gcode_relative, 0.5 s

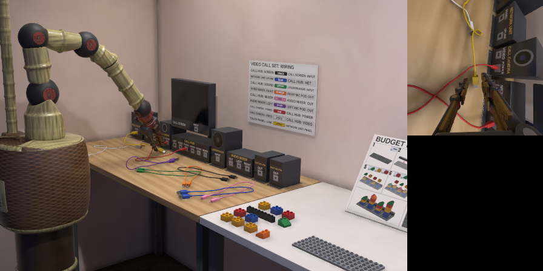R 670 75 850, 55 31 -78, 80 10 60, 34. Base. Camera -859 -1937 1451, 66 72 -21, 74 -68 0

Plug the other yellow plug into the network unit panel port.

G91 G1 X9.8 Y10.3 Z-15.5 A0.6 B-1.1 C-0.5 S31.0
